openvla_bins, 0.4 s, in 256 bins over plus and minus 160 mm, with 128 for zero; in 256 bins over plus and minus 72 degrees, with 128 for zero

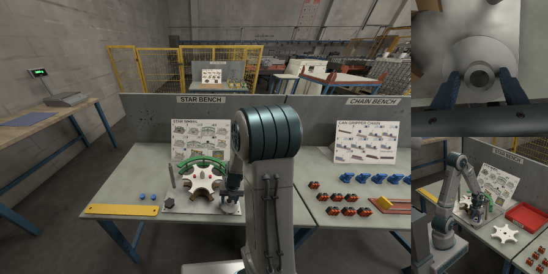R 120 322 691, 0 83 56, 100 2 -3, 53. Base. Camera 688, 0 -83 -56

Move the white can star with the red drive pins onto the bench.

127 103 112 130 128 128 124 128 128 128
